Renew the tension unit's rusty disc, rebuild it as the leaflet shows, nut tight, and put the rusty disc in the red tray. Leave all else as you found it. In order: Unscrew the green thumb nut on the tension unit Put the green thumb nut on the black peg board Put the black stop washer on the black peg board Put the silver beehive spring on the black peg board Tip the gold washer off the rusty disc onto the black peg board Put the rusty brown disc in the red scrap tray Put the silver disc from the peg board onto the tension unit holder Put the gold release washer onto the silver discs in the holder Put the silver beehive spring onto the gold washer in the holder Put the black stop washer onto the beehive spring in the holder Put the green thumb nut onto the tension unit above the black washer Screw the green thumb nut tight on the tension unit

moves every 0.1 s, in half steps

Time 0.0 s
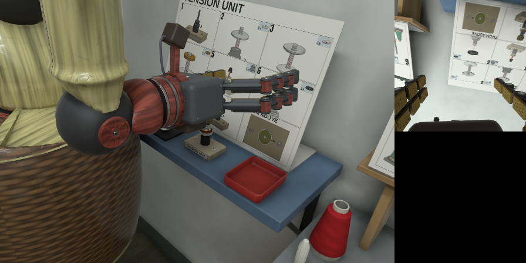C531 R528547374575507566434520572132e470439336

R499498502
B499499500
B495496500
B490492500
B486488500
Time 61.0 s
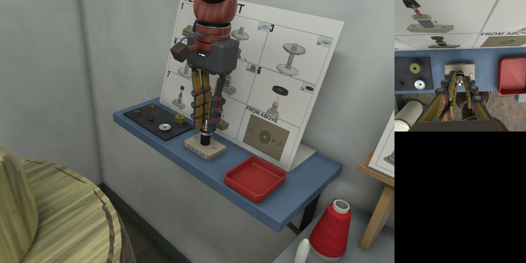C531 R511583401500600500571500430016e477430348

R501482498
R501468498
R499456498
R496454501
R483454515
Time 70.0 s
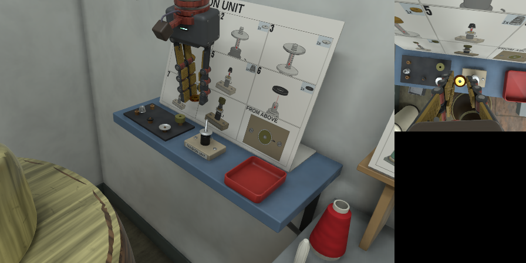C531 R503571411508598515582502443026e466423340

R436508579517472493500e482510534
R436510577517474493500e483516536
R439518572519476493500e484522540
R448538562519478493500e491530550
R461556548517482493500
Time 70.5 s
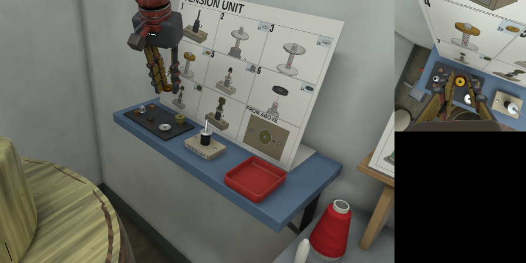C531 R487577432511594532593502464026e461427350

R478554527515488496500
R492536508514494496500
R497526497512496497500
R499524496511496495500
R501524496513494494500
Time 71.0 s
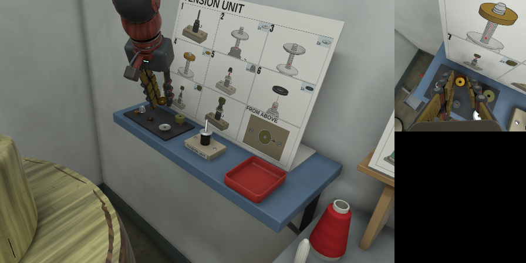C531 R484588436512590543596501470026e462435356

R503522495515496494500
R500516494523498492500
R499508490529500492500
R499500488529500492500
R499496488523500494500
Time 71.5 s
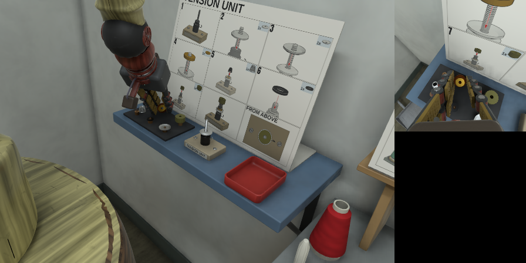C531 R483592435517578561596501472026e462440357

R498498492519500493500
R498498494519500493500
R500498494517500495500
R500498492517500495500
R500498492517500495500
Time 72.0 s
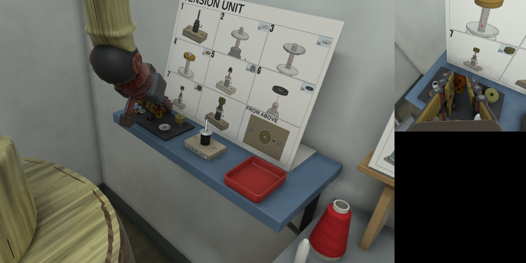C531 R483592434520567572596501473026e462445358

R500498492514500496500
R500496494508500498500
hold
hold
R499498498
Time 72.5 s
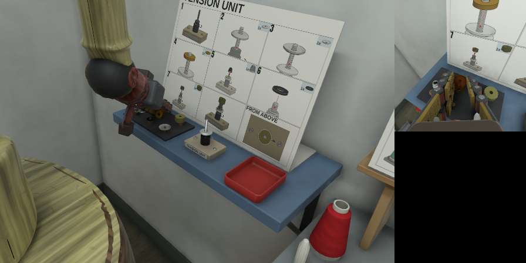C531 R483592433521560577596501473026e463448359

hold
hold
R499498498
hold
hold
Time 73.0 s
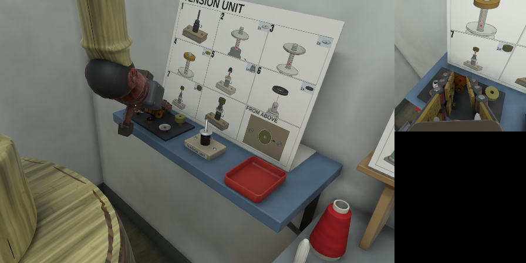C531 R483593433521561577596501473026e463448360

R501498498
hold
hold
hold
hold
R504494507
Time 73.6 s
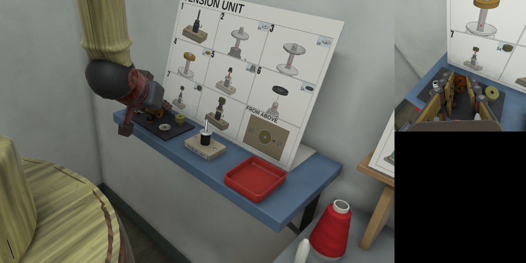C531 R483593433521560577596501473026e463448360

R506492515
R508488521
R505482519
R503462510494500502500
R502440499490500503500
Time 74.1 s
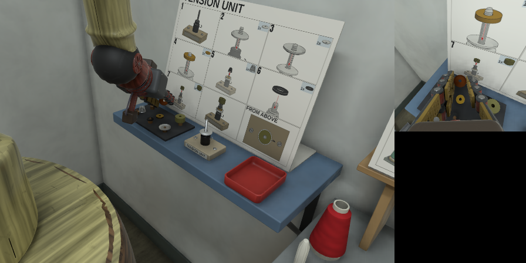C531 R484589438521562576596501473026e462445358

R503416489486500504500
R510406477486502504500
R527418453487508506500
R546442432487514506500
R561470419486516504500
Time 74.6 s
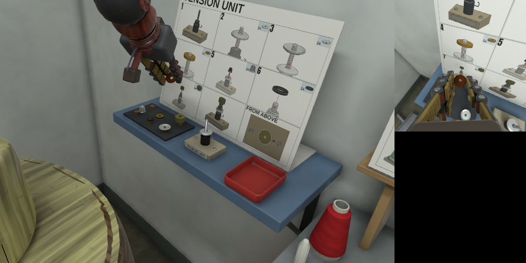C531 R491569427523572566594501467026e459427338

R568488413488518501500
R569498411489520499500
R566500408488520501500
R566498408481520505500
R568498407475522509500
